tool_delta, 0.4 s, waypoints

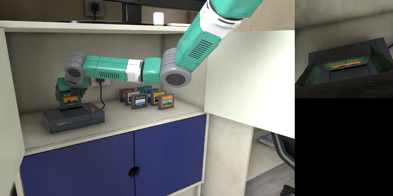R -337 239 892, -40 67 62, 84 0 55, 89. Base. Camera 941, 0 27 96, 100 0 0

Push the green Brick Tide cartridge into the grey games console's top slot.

R492500507500501501490 B500500500
